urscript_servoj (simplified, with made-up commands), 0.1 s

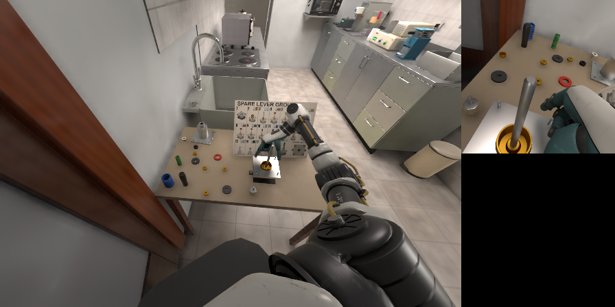R joints 27 51 73 89 -101 -49, 418 -440 114, -30 23 -93, 61 79 0, 66, tips 16 -8 124, 15 103 125, 7 43 74, -10 41 66, -22 39 60. Torso joints 333. Base. Head -29 46. Camera 84 -44 672, 58 -33 -75, -48 -88 2
servoj([0.4691, 0.8835, 1.2806, 1.5619, -1.7620, -0.8479])
rq_move(80)
set_thumb([0.016, -0.008, 0.124])
set_index([0.015, 0.103, 0.125])
set_middle([0.007, 0.043, 0.074])
set_ring([-0.010, 0.041, 0.066])
set_little([-0.022, 0.039, 0.060])
set_torso([0.333])
set_base([0.000, 0.000, 0.0000])
set_head([-0.4990, 0.7995])

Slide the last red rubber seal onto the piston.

rq_move(69)
set_thumb([0.015, -0.013, 0.123])
set_index([0.015, 0.105, 0.124])
set_little([-0.021, 0.039, 0.059])
set_base([0.000, 0.000, -0.0002])
